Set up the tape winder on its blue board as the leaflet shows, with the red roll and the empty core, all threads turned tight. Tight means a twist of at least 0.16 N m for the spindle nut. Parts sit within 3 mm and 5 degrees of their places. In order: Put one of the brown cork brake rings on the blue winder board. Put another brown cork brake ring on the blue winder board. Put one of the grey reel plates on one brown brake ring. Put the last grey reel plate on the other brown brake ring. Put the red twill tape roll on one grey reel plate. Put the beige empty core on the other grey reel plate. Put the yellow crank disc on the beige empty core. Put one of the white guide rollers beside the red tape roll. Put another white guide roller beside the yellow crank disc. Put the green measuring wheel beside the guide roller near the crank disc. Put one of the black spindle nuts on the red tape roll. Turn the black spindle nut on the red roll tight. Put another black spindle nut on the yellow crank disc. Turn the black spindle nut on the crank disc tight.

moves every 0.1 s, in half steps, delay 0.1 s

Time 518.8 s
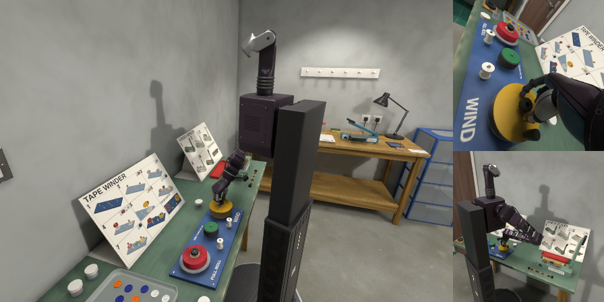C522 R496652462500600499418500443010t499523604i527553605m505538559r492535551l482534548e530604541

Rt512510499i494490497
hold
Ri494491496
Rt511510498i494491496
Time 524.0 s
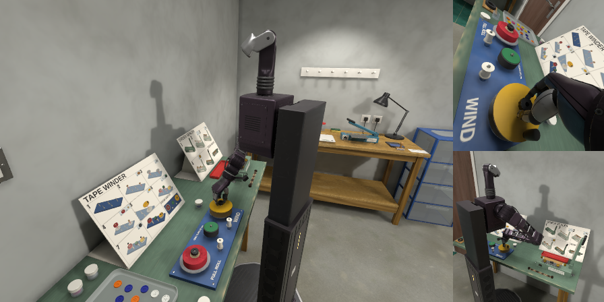C522 R496652462500600499418500443015t513519605i513556605m505538559r492535551l482534548e530604542

Rt491500500i508501500
Rt487504500i513497500
Rt486506500i512494500
Rt493508499i506493499
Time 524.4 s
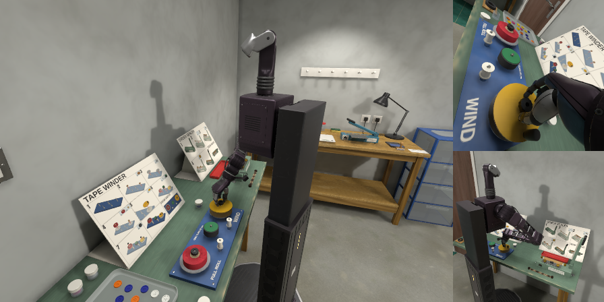C522 R496652462500600499418500443017t506518605i520558606m505538559r492535551l482534548e530604542

Rt502510499i499490498
Rt509513498i494487496
Rt510513498i493487496
Rt511509499i494491497
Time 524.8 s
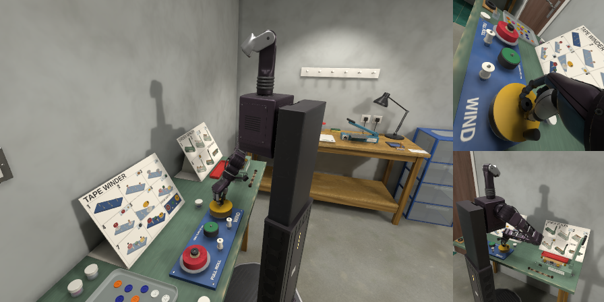C522 R496652462500600499418500443005t500525604i525549604m505538559r492535551l482534548e530604542

Rt512509499
Ri494491496
Rt512510498i494491496
Rt512512497i494491496
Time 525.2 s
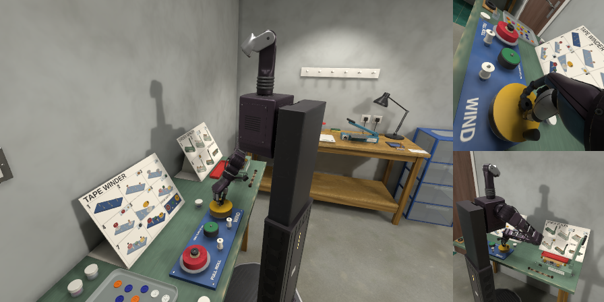C522 R496652462500600499418500443008t502524605i523550605m505538559r492535551l482534548e530604542

Rt512513496i494490496
Rt511514496
Rt510515496i497488496
hold
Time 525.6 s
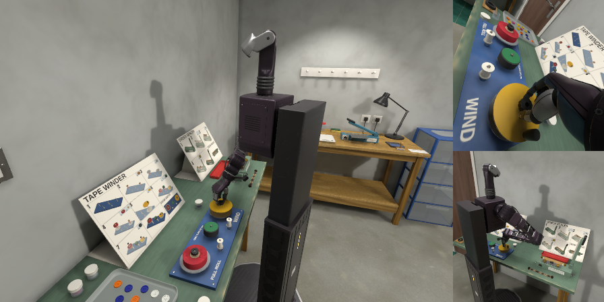C522 R496652462500600499418500443012t510521605i515554605m505538559r492535551l482534548e530604542

Rt502499499i498503500
Rt501496499i499505500
Rt499496499i501505500
Rt494498500i506502500
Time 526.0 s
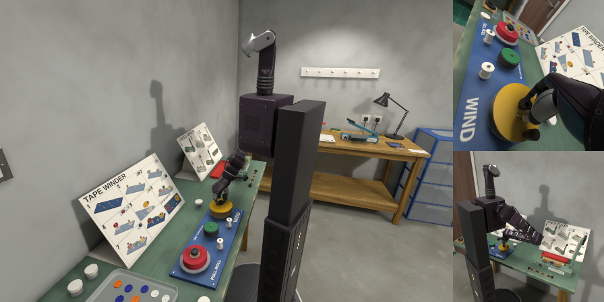C522 R496652462500600499418500443016t514518604i512557605m505538559r492535551l482534548e530604542

Rt488502500i511498500
Rt486506500i513494500
Rt490508500i509493500
Rt498509500i502492499
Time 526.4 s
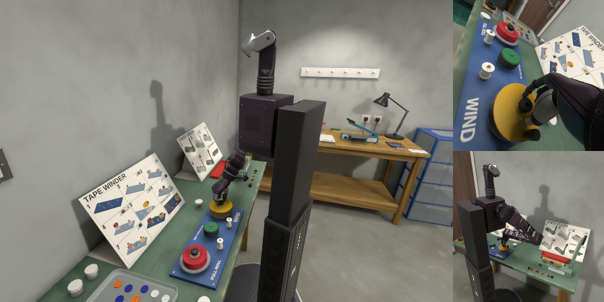C522 R496652462500600499418500443015t503519604i523556606m505538559r492535551l482534548e530604542

Rt506512499i495488497
Rt510514498i493487496
Rt512510499i495491497
Ri495491497
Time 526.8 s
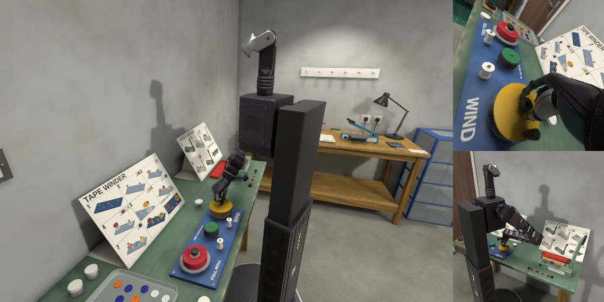C522 R496652462500600499418500443005t500525604i525549605m505538559r492535551l482534548e530604542

Rt511510498i494491496
Rt512510498
Rt512511497i494491496
Rt512513496i494490495
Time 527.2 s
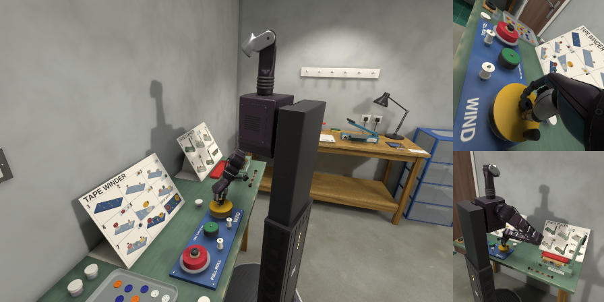C522 R496652462500600499418500443009t504523605i522551605m505538559r492535551l482534548e530604542

Rt511514496
Rt510515496i496488496
hold
R501500498t503500499i497501500
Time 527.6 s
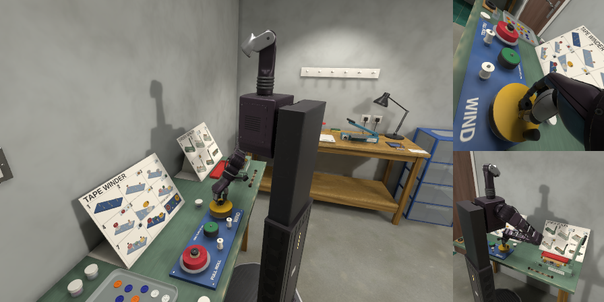C522 R496652462500600499418500443012t511520605i515554605m505538559r492535551l482534548e530604542

Rt501497499i498504500
Rt500496499i499505499
Rt497498500i504503500
Rt490501500i509500500
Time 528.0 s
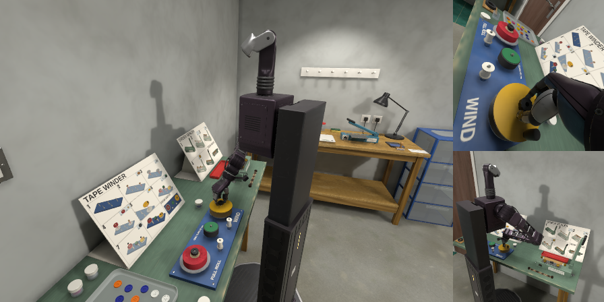C522 R496652462500600499418500443017t514518604i512557605m505538559r492535551l482534548e530604542

Rt486504500i513496500
Rt487506500i512494500
Rt495508500i505492499
Rt504511499i498489498
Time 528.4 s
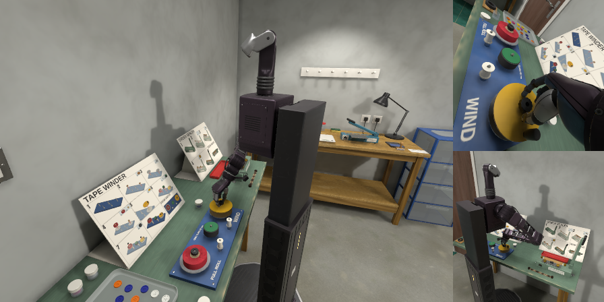C522 R496652462500600499418500443014t500520604i526555605m505538559r492535551l482534548e530604542

Rt510514498i493486496
Rt512510499
Ri494491497
Rt511509499i494491497
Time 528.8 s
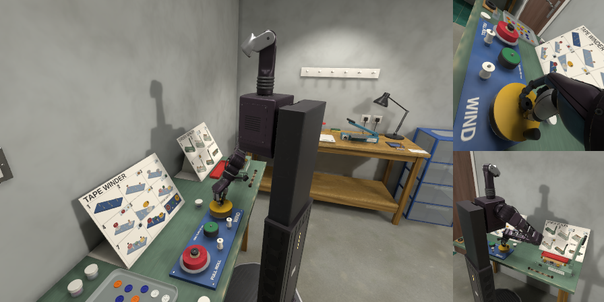C522 R496652462500600499418500443005t501525604i525549605m505538559r492535551l482534548e530604542

Rt511510498i493491496
Rt511511497i493491496
Rt511512496i493490495
Rt511513496
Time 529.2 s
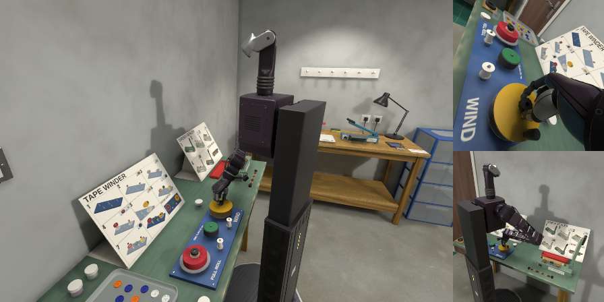C522 R496652462500600499418500443010t505522605i521552605m505538559r492535551l482534548e530604542

Rt510514496i496488496
hold
Rt503501499i497501500
Rt501498500i498503500
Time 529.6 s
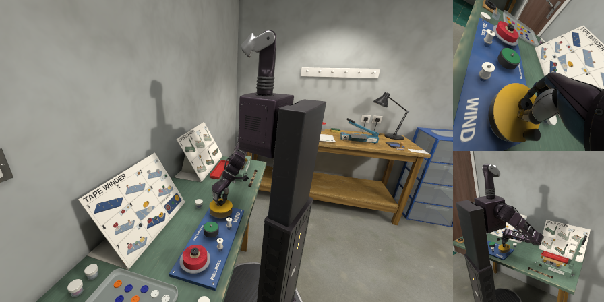C522 R496652462500600499418500443013t513521605i514554605m505538559r492535551l482534548e530604542

Rt500496500i498504500
Rt498497500i501503500
Rt492499500i507501500
Rt487503500i512497500
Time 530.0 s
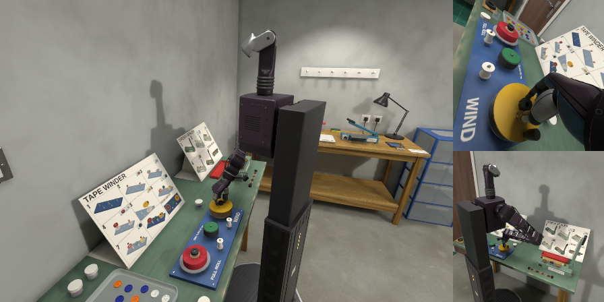C522 R496652462500600499418500443018t513517605i512558606m505538559r492535551l482534548e530604542

Rt486506500i513494500
Rt492508499i508493499
Rt501510499i501491498
Rt508513499i495488497
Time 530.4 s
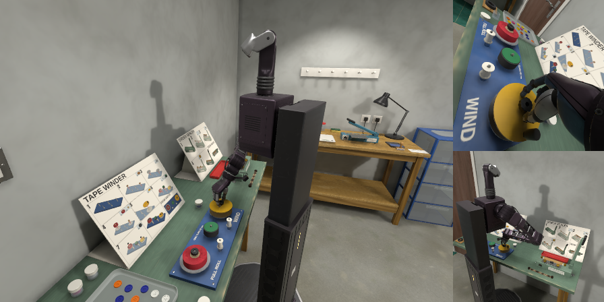C522 R496652462500600499418500443011t499522605i527553605m505538559r492535551l482534548e530604542

Rt510513498i493487496
Rt511509499i494491497
Rt511509499
Rt512509498i494491496
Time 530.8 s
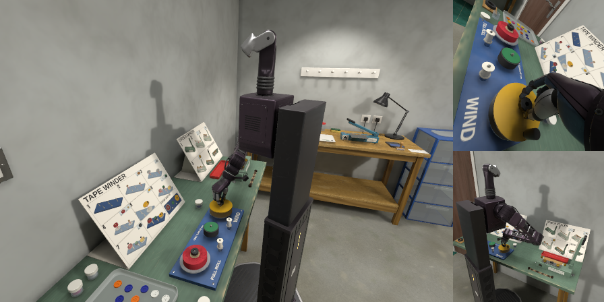C522 R496652462500600499418500443005t501526604i525549605m505538559r492535551l482534548e530604542

Ri494491496
Rt512511497i493490496
Rt512512497
Rt512513496i495489496
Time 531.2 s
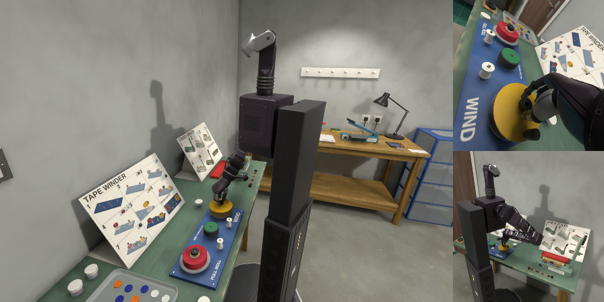C522 R496652462500600499418500443010t505523605i521552605m505538559r492535551l482534548e530604542

Ri496488496
hold
Rt503499499i498502499
Rt501496499i499504499
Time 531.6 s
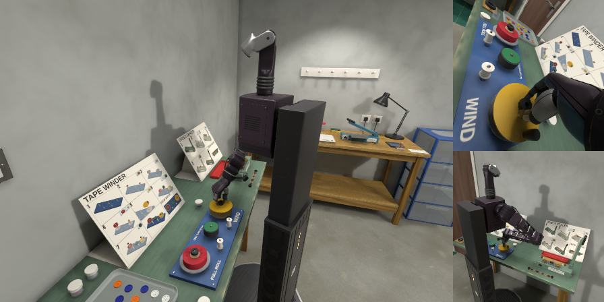C522 R496652462500600499418500443013t513521605i513554606m505538559r492535551l482534548e530604542

Ri500504500
Rt495498500i505502500
Rt489501500i510499500
Rt486505500i514495500
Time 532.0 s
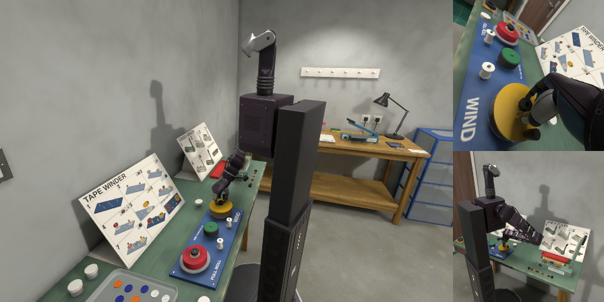C522 R496652462500600499418500443018t513517604i514558605m505538559r492535551l482534548e530604542

Rt489507500i511494500
Rt497509500i504492499
Rt505512500i496489498
Rt509514498i492487496
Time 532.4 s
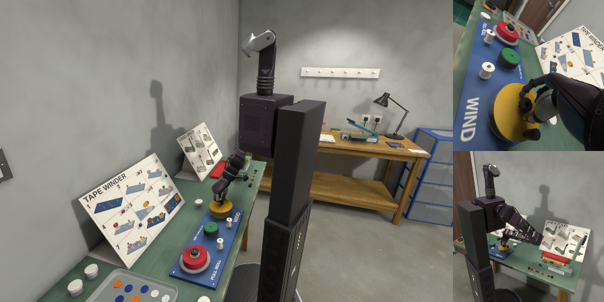C522 R496652462500600499418500443009t499523604i528552605m505538559r492535551l482534548e530604542

R499502497t512510499
hold
Ri495491497
Rt511510498i494491496
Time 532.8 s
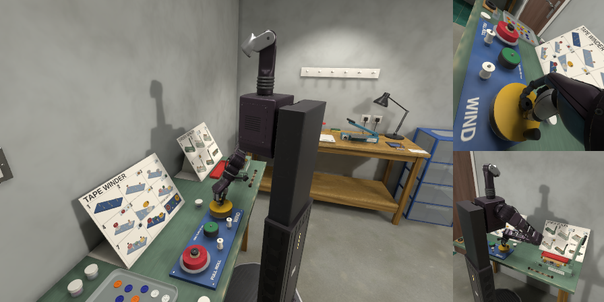C522 R496652462500600499418500443007t502524605i524549605m505538559r492535551l482534548e530604542

Rt512511497i494491496
Rt512512496i494490495
Rt512513496i495489496
Rt511514496i496488496
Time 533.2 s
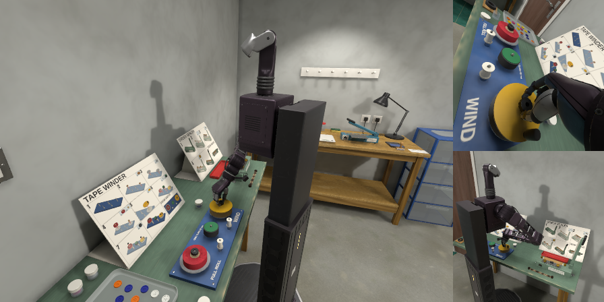C522 R496652462500600499418500443011t506522605i519552605m505538559r492535551l482534548e530604542

hold
Rt503500500i497501500
Rt502497500i498504500
Rt501496500i498505500
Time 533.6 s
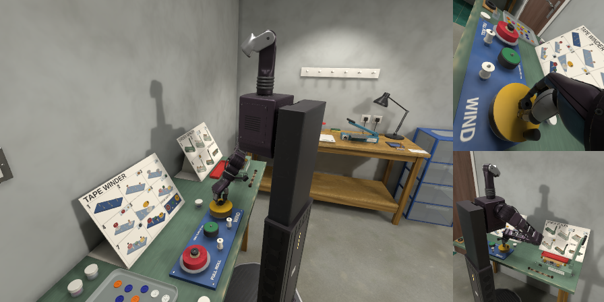C522 R496652462500600499418500443013t513520605i513555605m505538559r492535551l482534548e530604542

Rt498497500i503503500
Rt491500500i508500500
Rt487504500i513496500
Rt487506499i513494499
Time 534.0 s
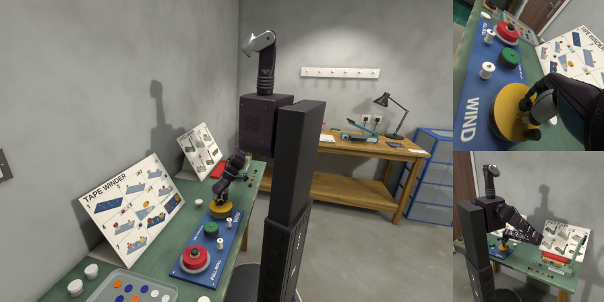C522 R496652462500600499418500443019t511517605i516559606m505538559r492535551l482534548e530604542

Rt493508499i506493499
Rt502510499i499490498
Rt508513499i493487497
Rt510514498i493488496
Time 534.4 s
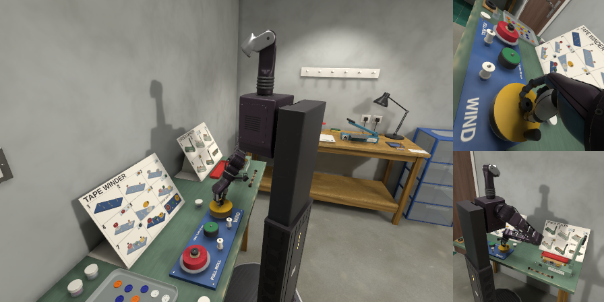C522 R496652462500600499418500443007t499524604i526550605m505538559r492535551l482534548e530604541

Rt511510499i494491497
hold
Rt512510498i495491496
Rt512511497i494491496
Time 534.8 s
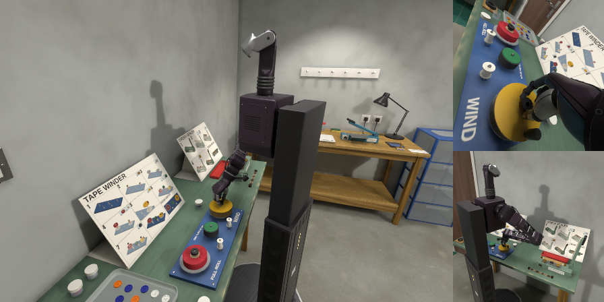C522 R497652462500600499418500443007t502524605i523550605m505538559r492535551l482534548e530604542

Rt512512497i494491496
Rt512513496i494490496
Ri495489496
Rt509515496
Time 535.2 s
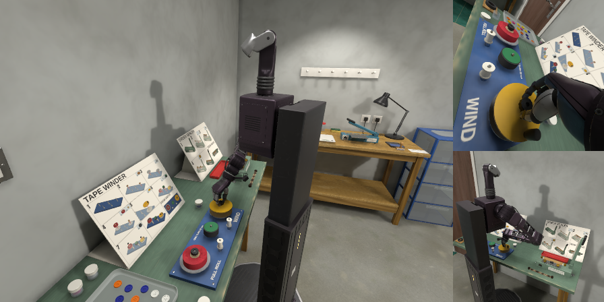C522 R496652462500600499418500443011t508521605i518553605m505538559r492535551l482534548e530604542

hold
Rt502499499i498502500
Rt500496499i498505500
Rt498496499i500505499
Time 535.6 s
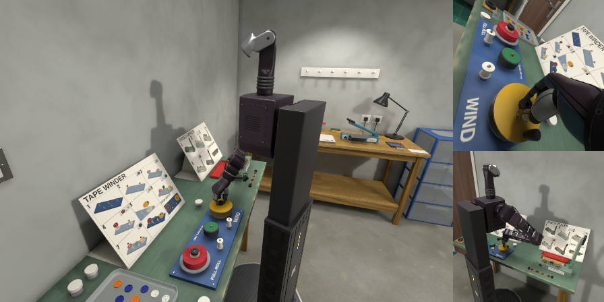C522 R496652462500600499418500443013t514520605i514555605m505538559r492535551l482534548e530604541

Rt493498500i505502500
Rt488502500i511498500
Rt486506500i513495500
Rt490508500i509493500
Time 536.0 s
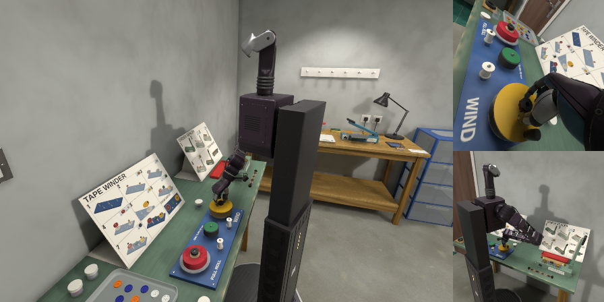C522 R496652462500600499418500443018t508517604i518558605m505538559r492535551l482534548e530604541

Rt498509500i502492499
Rt507512499i496488497
Rt510513498i493487496
Rt511509499i494490497
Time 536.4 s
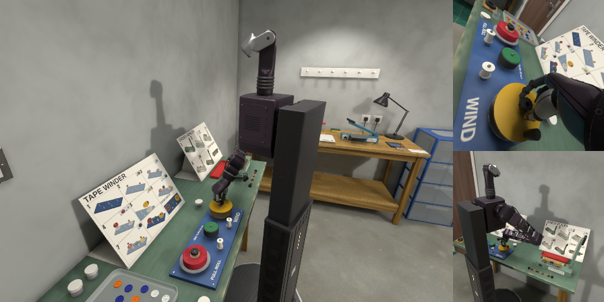C522 R496652462500600500418500443006t500525604i526549605m505538559r492535551l482534548e530604542

Rt511509499i494491497
Rt511509498
Rt512510498i494491496
Rt512511497
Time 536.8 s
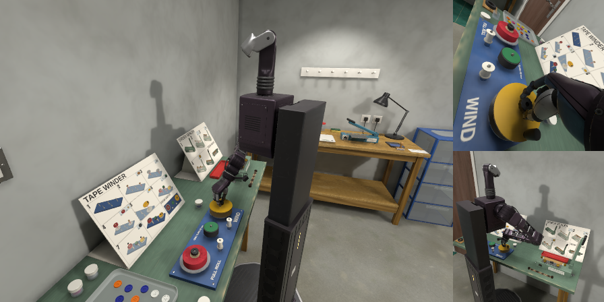C522 R496652462500600499418500443007t502524605i523550605m505538559r492535551l482534548e530604542

Rt512512496i494490495
Rt512513496i495489495
Ri496488496
Rt509515496i498487496
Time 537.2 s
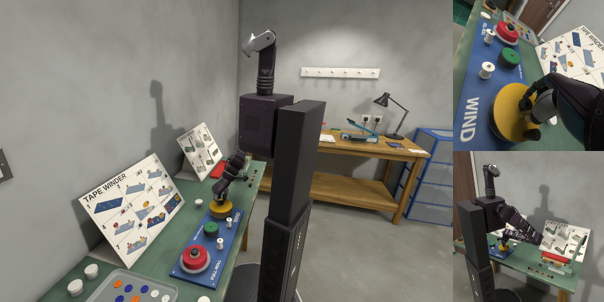C522 R496652462500600499418500443012t508521604i517554605m505538559r492535551l482534548e530604542

Rt503500500i497501500
Rt502497500i498504500
Rt501496500i500504500
Rt497497500i504503500
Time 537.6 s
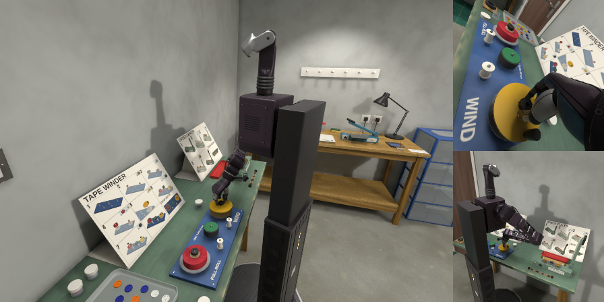C522 R496652462500600499418500443015t513519605i512556605m505538559r492535551l482534548e530604542

Rt490500500i509500500
Rt486504500i513496500
Rt487507500i512494500
Rt495508499i505492499
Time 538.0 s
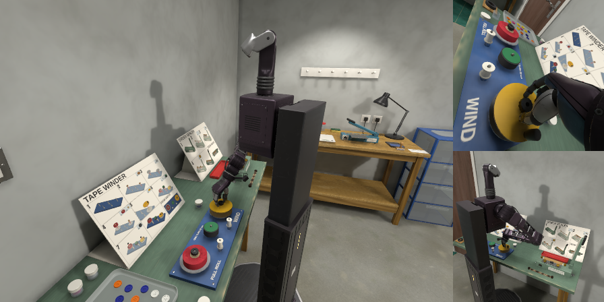C522 R496652462500600499418500443017t505518605i521558606m505538559r492535551l482534548e530604541

Rt504511499i498489498
Rt510514498i493486496
Rt512510499
Ri494491497
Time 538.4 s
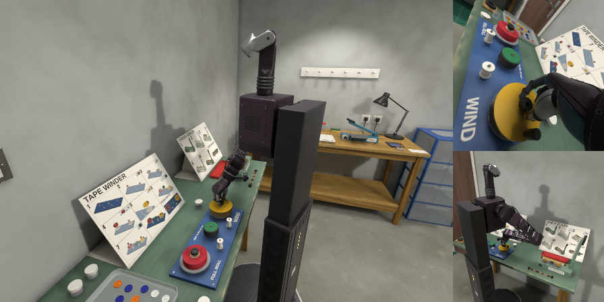C522 R496652462500600499418500443005t500526604i526548605m505538559r492535551l482534548e530604542

Rt512509499
Rt511510498i493491496
Rt512511497
Rt512512496i493490495
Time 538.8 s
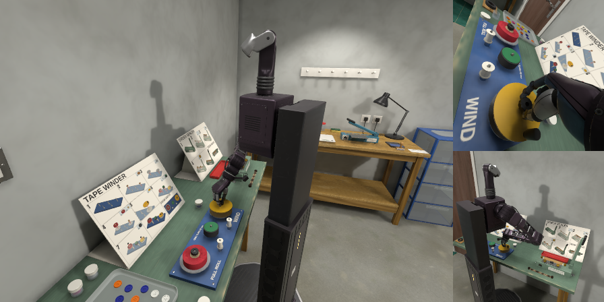C522 R496652462500600499418500443008t503523605i523550605m505538559r492535551l482534548e530604542

Rt512513496
Rt511514496i496488496
Ri498488496
Rt504501500i497501500
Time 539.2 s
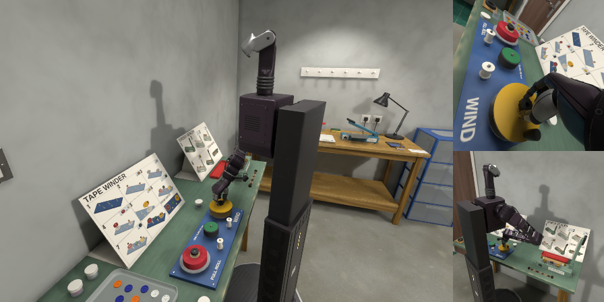C522 R496652462500600499418500443012t510521605i516554605m505538559r492535551l482534548e530604542

Rt502498500i497503500
Rt501496500i498505500
Rt499497499i502503499
Rt493499499i507501499
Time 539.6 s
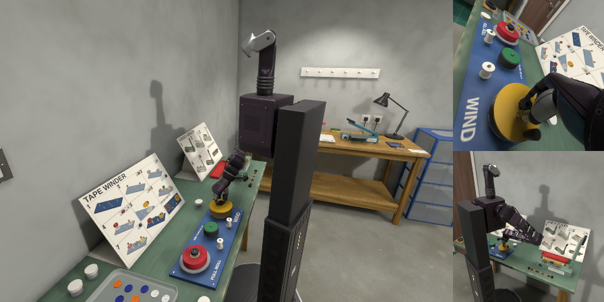C522 R496652462500600499418500443016t513519605i512557606m505538559r492535551l482534548e530604542

Rt487503500i512497500
Rt486506500i513494500
Rt491507500i508493500
Rt500510500i500491499
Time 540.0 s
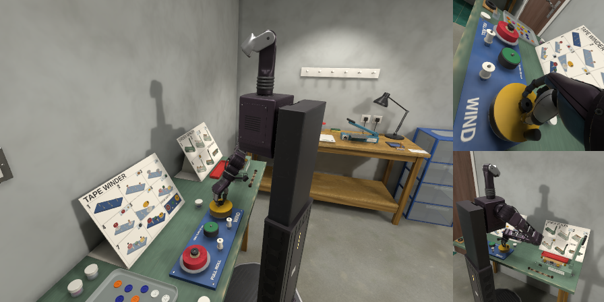C522 R496652462500600499418500443015t502519605i524556605m505538559r492535551l482534548e530604541

Rt508513499i494488497
Rt511514498i493487496
Rt512509499i495491497
Ri494491497
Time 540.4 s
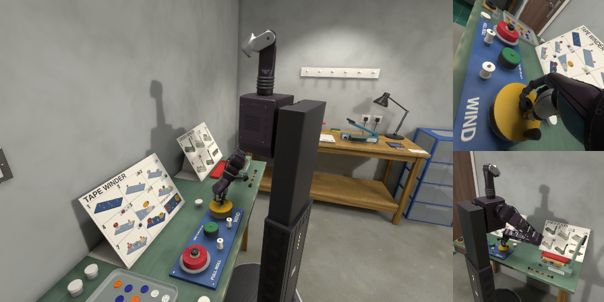C522 R496652462500600499418500443005t500525605i525549605m505538559r492535551l482534548e530604542

Rt512509498i494491496
Ri494491496
Rt511512496i494490495
Rt511513496i494490496
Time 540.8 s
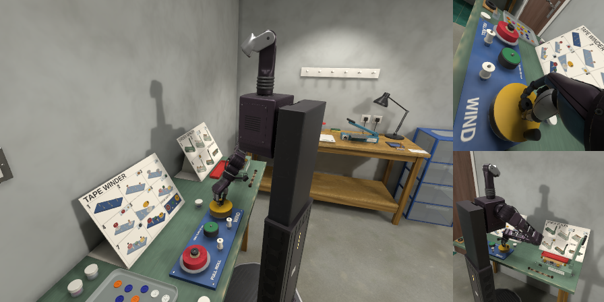C522 R496652462500600499418500443009t504522605i522551605m505538559r492535551l482534548e530604542

Rt511514496i495489496
Ri496488496
Rt507515496
Rt502500499i498502500
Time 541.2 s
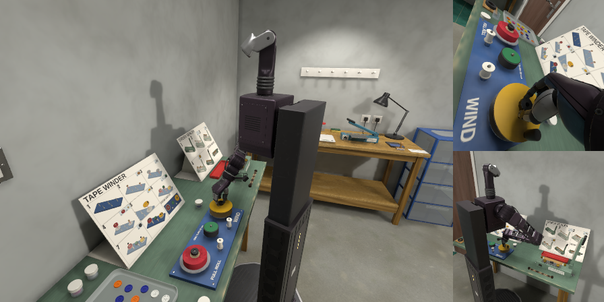C522 R496652461500600499418500443013t512520605i514554605m505538559r492535551l482534548e530604541

Rt501497499i500505500
Rt499496500
Rt495498500i505503500
Rt489501500i510499500
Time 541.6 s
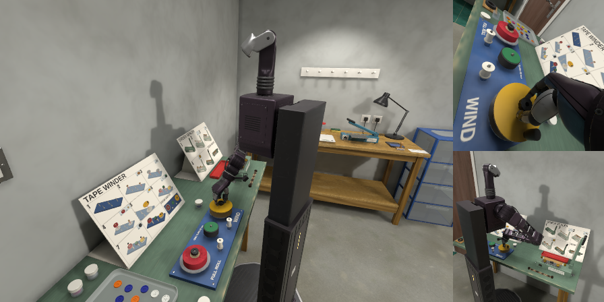C522 R496652462500600499418500443017t514518604i513558605m505538559r492535551l482534548e530604542

Rt486505500i513495500
Rt489507500i510493500
Rt497509500i504492499
Rt505512499i497489497
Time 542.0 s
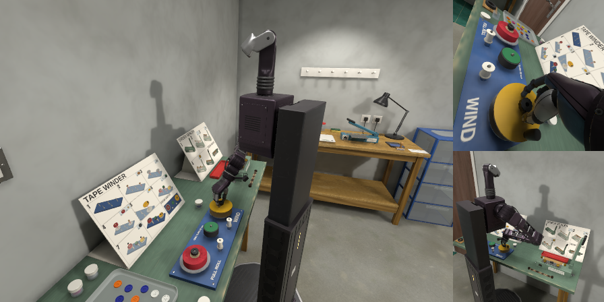C522 R496652462500600499418500443013t500520605i526555606m505538559r492535551l482534548e530604541

Rt510514498i493487496
Rt512510499
Ri494491497
Rt511509498
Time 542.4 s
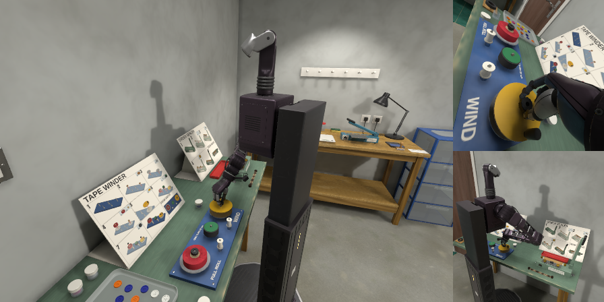C522 R497652462500600499418500443005t501525605i525549605m505538559r492535551l482534548e530604542

Rt511510497i494491496
Rt511511497i493491496
Rt511512496
Rt511514496i495489495
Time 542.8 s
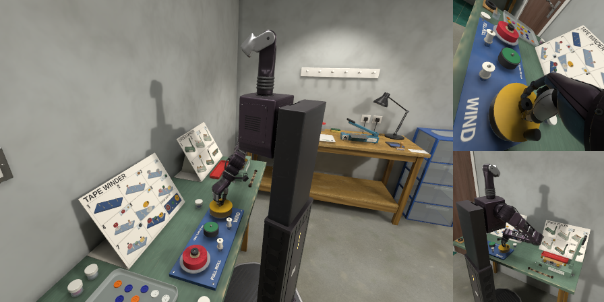C522 R496652462500600499418500443010t506522605i521552605m505538559r492535551l482534548e530604542

Ri496488496
Rt508515496
Rt502500499i497501500
Rt500497500i499503500
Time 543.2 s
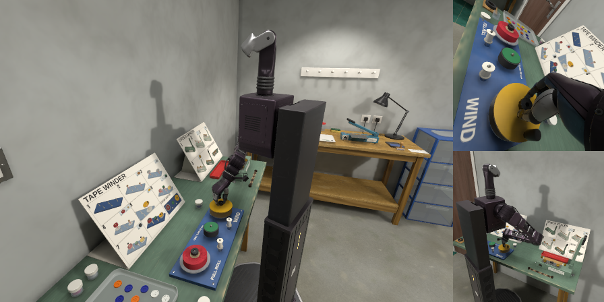C522 R496652461500600499418500443013t514521605i513554605m505538559r492535551l482534548e530604541

Rt499496500i499505500
Rt497497500i503503500
Rt491500500i508501500
Rt486504500i513496500
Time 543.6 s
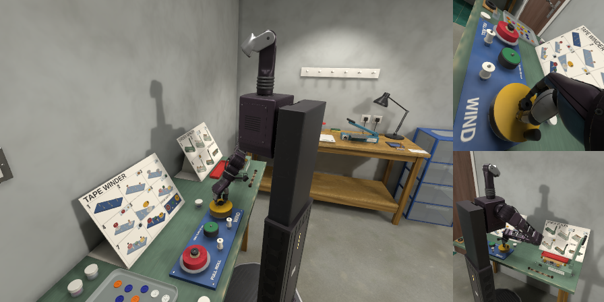C522 R496652462500600499418500443018t514517605i513559606m505538559r492535551l482534548e530604542

Rt486507500i513494500
Rt493508499i507493499
Rt502510499i499490498
Rt509513498i493487496
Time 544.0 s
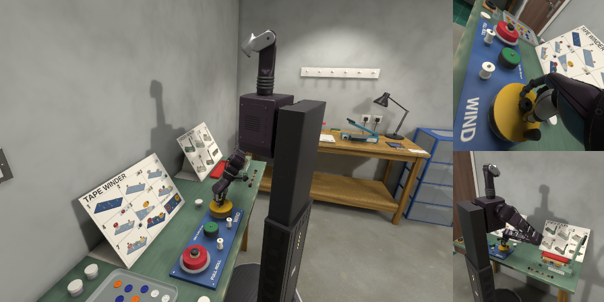C522 R496652462500600499418500443010t498522605i527553605m505538559r492535551l482534548e530604541

Rt510513498i493487496
Rt511509499i494491497
Rt511509499
Rt512509498i494491496
